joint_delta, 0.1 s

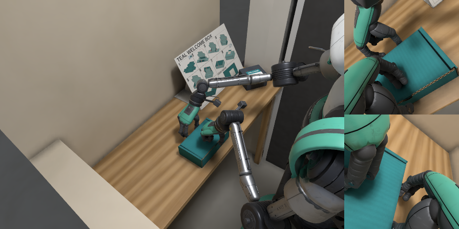R joints 51 18 -54 64 73 -62 -48, 541 -19 48, -2 0 -100, 26 97 -1, 45, tips 15 17 124, 24 77 126, 6 77 126, -10 40 66, -21 39 60. L joints 20 12 -45 110 2 -89 40, 410 -3 75, -12 1 -99, -98 13 12, 34, tips 15 -23 124, 24 -71 125, 7 -71 125, -10 -40 65, -22 -40 58. Torso joints 331. Base. Camera 108 590 910, 47 -54 -70, -82 -55 -13

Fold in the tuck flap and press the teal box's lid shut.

R500500500500500500500499t500499500i500500500m500500500r500500500l500500500 L499501500499501501500499t500500500i500500500m500501500r500500502l501500502
